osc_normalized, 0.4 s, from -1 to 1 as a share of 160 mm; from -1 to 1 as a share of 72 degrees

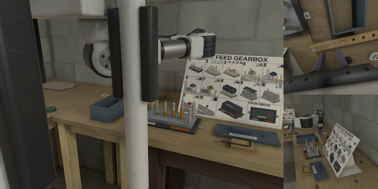R 706 115 99, 0 0 -100, -1 100 0, 37. Base. Camera -257 -343 399, 86 41 -31, 42 -91 -1

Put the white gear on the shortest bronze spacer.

[0.272, 0.496, -0.104, 0.000, 0.000, 0.000, 0.33, 0.000, 0.000, 0.000]
